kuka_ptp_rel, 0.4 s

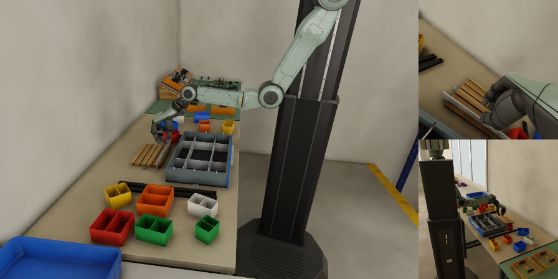R joints 79 17 76 3 -56 -4, 223 -604 100, 0 1 -100, 24 -97 -1, 14, tips 19 40 149, 31 73 150, 8 73 150, -13 48 79. Torso joints 832. Base. Camera 1214 -26 653, -85 -30 -43, -35 94 4

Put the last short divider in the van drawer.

PTP_REL {A1 0.13, A2 0.03, A3 -5.68, A4 0.23, A5 6.08, A6 -0.59}
GRIP(13.4)
